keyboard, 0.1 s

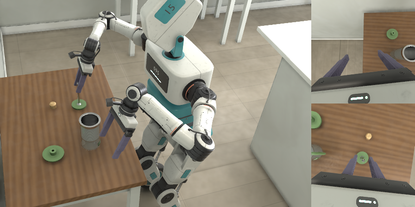R -290 1295 1547, -28 95 -9, -32 0 95, 46. L -86 1154 1040, -36 91 -19, -47 0 88, 116. Base. Camera 2244, 6 66 75, 100 -8 0

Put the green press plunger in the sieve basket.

R> x40
